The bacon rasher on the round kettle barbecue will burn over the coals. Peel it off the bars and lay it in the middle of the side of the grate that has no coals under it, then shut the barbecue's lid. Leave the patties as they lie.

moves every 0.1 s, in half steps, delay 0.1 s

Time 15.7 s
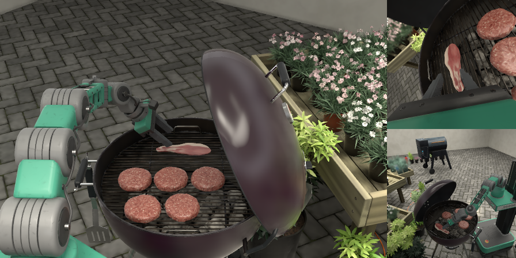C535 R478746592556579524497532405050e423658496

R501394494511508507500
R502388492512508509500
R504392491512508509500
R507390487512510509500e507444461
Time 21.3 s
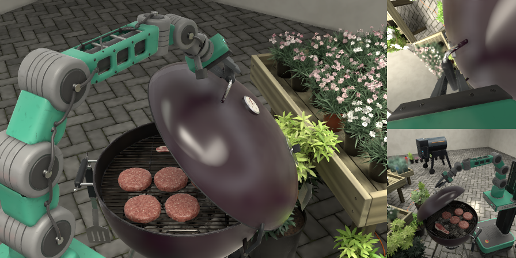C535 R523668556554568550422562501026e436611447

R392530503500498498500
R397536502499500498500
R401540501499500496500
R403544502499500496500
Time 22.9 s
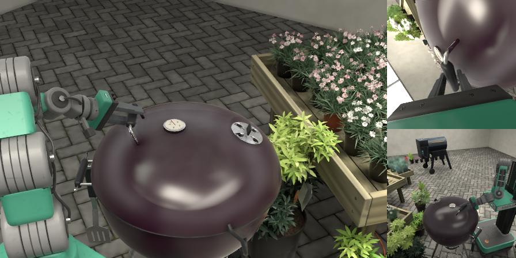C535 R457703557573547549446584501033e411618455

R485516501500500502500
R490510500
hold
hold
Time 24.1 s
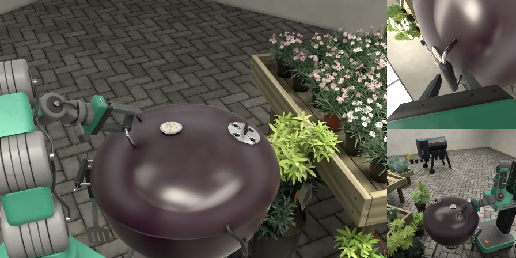C535 R454707556573547549446584500060e409621457

hold
R491494494
R473482483
R455464471501498502512
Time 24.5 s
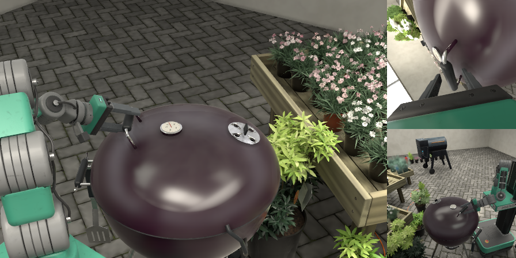C535 R452706556573547549446584500060e409620457

R449448465500500508500
R452432468499500514537
R458422476500500518500
R470428480500502518538
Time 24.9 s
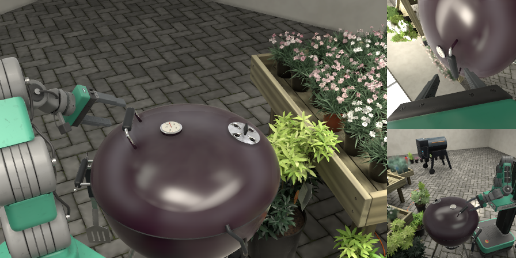C535 R442693549569552550440580500076e410615446

R477440486500502516500
R485462492499500512500
R495482497
hold
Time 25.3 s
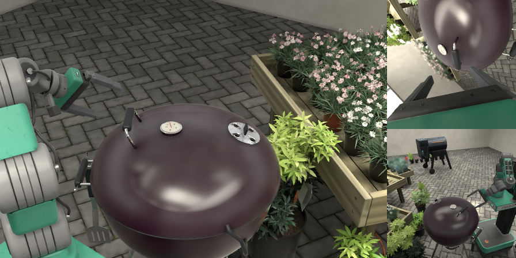C535 R438683546563559550432573500110e414610437

hold
R500500500
hold
hold
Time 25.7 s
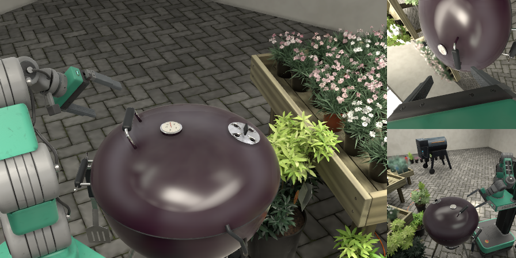C535 R438682546564559550432573500110e414610436

hold
hold
hold
hold
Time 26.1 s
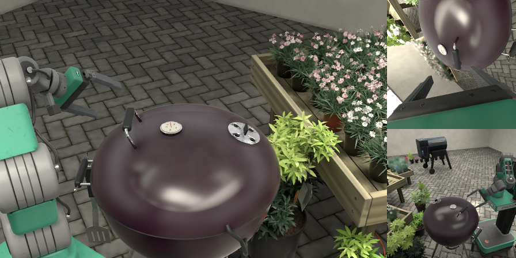C535 R438682546564559550432573500110e414610436

hold
hold
hold
hold
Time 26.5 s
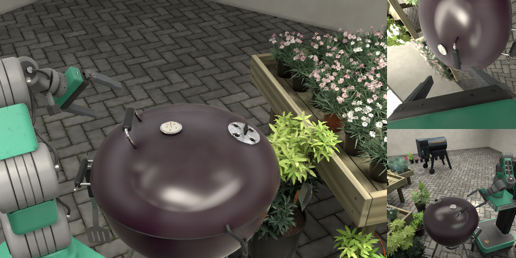C535 R438682546564559550432573500110e414610436

hold
hold
hold
hold
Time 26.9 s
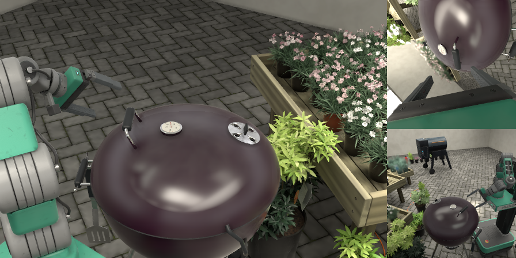C535 R438682546564559550432573500110e414610436

done
